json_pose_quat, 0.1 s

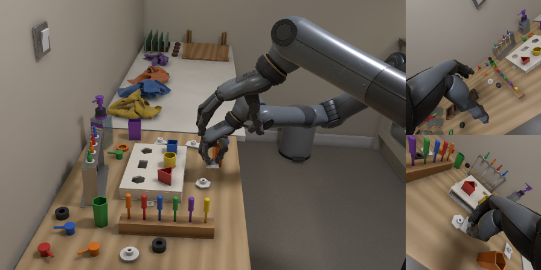R 614 -262 89, 0 0 -100, 100 -2 0, 10, tips 16 32 124, 25 59 125, 6 59 125, -13 40 58. L 639 100 394, 1 0 -100, -98 17 -1, 96, tips 17 13 122, 29 -106 123, 6 -107 125, -18 -107 121. Base. Camera 793 831 764, -11 -88 -47, -99 10 6
{"right": {"position": [0.614, -0.262, 0.089], "rotation": [0.001, -0.713, -0.701, 0.001], "gripper": 0.010, "thumb": [0.016, 0.032, 0.124], "index": [0.025, 0.059, 0.125], "middle": [0.006, 0.059, 0.125], "ring": [-0.013, 0.040, 0.058]}, "left": {"position": [0.639, 0.100, 0.394], "rotation": [0.004, -0.643, 0.766, -0.005], "gripper": 0.096, "thumb": [0.017, 0.013, 0.122], "index": [0.029, -0.106, 0.123], "middle": [0.006, -0.107, 0.125], "ring": [-0.018, -0.107, 0.121]}, "base": [0.000, 0.000, 0.000]}

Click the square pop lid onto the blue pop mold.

{"right": {"position": [0.648, -0.293, 0.110], "rotation": [0.000, -0.716, -0.699, 0.000], "gripper": 0.000, "thumb": [0.019, 0.054, 0.116], "index": [0.024, 0.048, 0.121], "middle": [0.006, 0.047, 0.120], "ring": [-0.013, 0.041, 0.057]}}
